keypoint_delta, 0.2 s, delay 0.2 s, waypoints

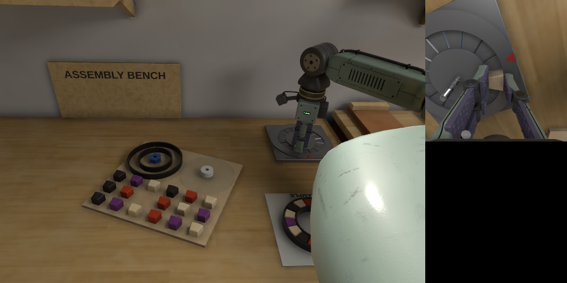R 261 505 731, 0 100 0, -35 0 -94, 21. Base. Camera 543, 2 57 82, 100 -3 0

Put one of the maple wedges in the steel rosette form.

R500500500501501508496501494 B500499500
